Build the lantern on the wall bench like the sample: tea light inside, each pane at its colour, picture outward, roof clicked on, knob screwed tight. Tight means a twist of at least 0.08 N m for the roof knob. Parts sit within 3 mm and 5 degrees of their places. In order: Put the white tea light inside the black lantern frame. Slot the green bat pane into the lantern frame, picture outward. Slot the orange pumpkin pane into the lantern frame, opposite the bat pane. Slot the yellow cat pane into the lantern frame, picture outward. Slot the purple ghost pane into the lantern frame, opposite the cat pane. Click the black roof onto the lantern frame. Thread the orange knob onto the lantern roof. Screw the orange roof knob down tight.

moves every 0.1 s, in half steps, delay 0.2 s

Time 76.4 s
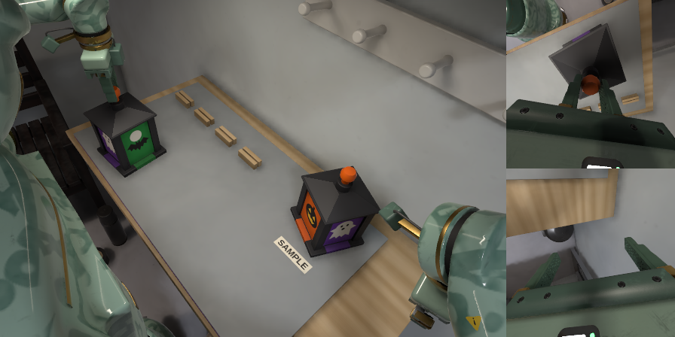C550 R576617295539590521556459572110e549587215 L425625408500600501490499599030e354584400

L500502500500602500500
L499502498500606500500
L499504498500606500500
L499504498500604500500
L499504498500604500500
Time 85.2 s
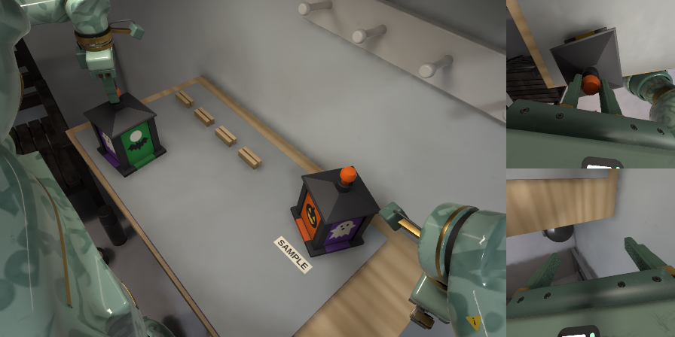C550 R576617295539590521556459572110e549587215 L425625408500600501524501403030e354586400

L499504498501564502500
L499504498501592502500
L499504498501604502500
L499504498501606502500
L500504500500606500500
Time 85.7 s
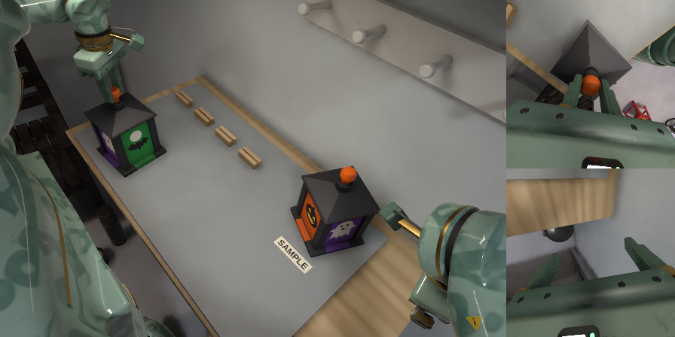C550 R576617295539590521556459572110e549587215 L425625408500600501456501410030e354586400

L500504500500606500500
L499504498500604500500
L500504500500606500500
L500504500500608500500
L500504500500598500500
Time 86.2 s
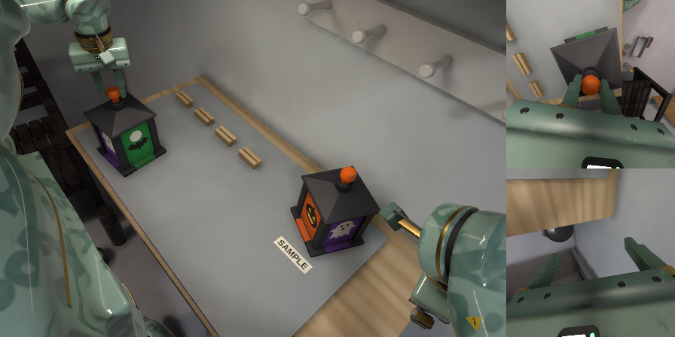C550 R576617295539590521556459572110e549587215 L425625408500600501400500499030e354586400

L500504500500560500500
L500504500500522500500
hold
hold
L500502500500498500511
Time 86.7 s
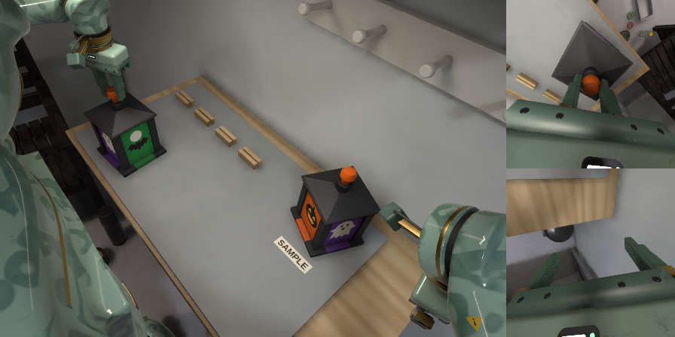C550 R576617295539590521556459572110e549587215 L425625408501600501406500535030e354586400

L500500500500490500500
L500500500500454500500
L499498498500416500500
L499498498500398500500
L499500498500394500500
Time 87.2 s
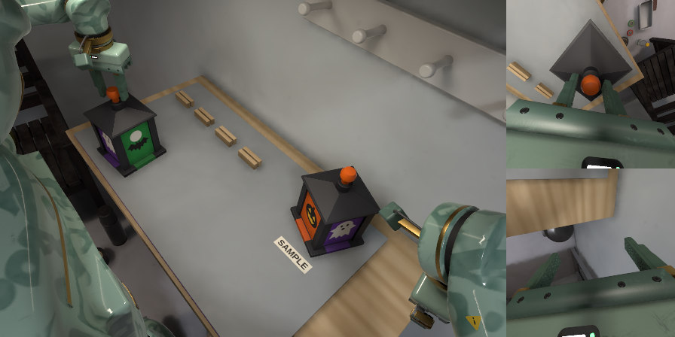C550 R576617295539590521556459572110e549587215 L425625408500600501400500501041e354586400

L500500500499394498500
L500498500499396498500
L499498498500396500500
L499500498500394500500
L500500500500394500500
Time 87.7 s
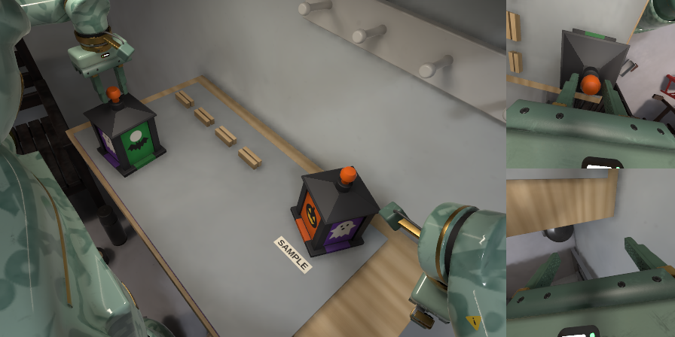C550 R576617295539590521556459572110e549587215 L425625407500600501455501411041e354586400

L500500500500396500500
L500500500500394500500
L499498498500396500500
L499498498500396500500
L500500500500394500500
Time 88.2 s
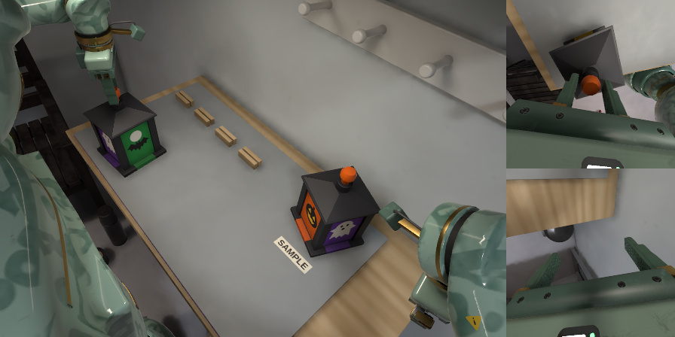C550 R576617295539590521556459572110e549587215 L425625408501600500543500410041e354586400

L500500500502394499500
L500500500502394499500
L499500498499396498500
L499498498499396498500
L500498500500394500500
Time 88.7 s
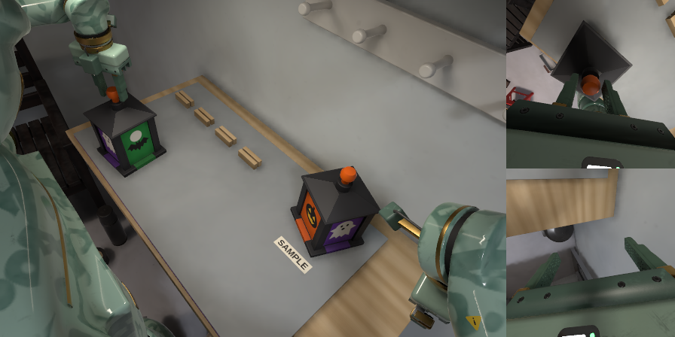C550 R576617295539590521556459572110e549587215 L425625407501600501600499499041e353586400

L500500500500396500500
L500500500500396500500
L499498498500396500500
L499500498499394498500
L498500501499394498500
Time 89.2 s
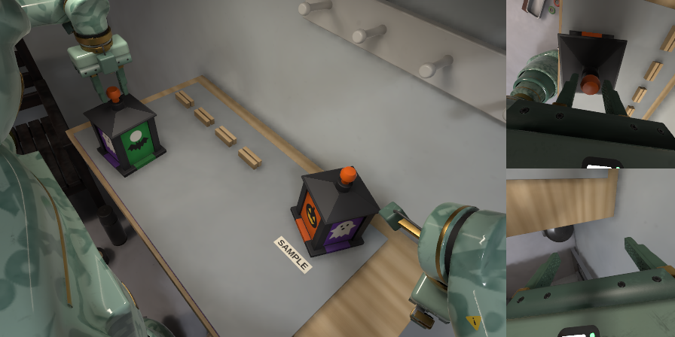C550 R576617295539590521556459572110e549587215 L425625407501600502563498578041e354586400

L498498501500396500500
L499500498500402500500
L499500498500438500500
L500498500500476500482
hold
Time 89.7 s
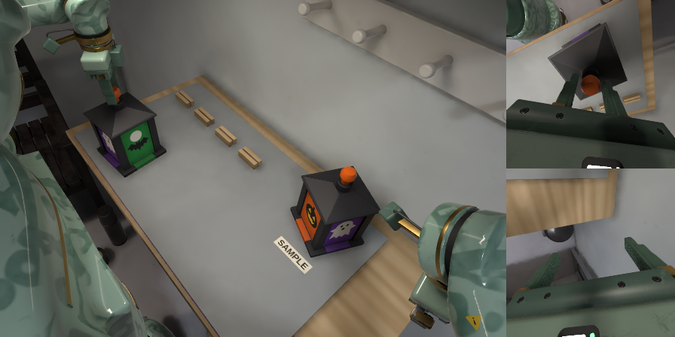C550 R576617295539590521556459572110e549587215 L425625408500600502481499598041e354587400

L500500500500510500500
L500502500500548500500
L500502500500586500500
L500502500500602500492
L500502500500604500500
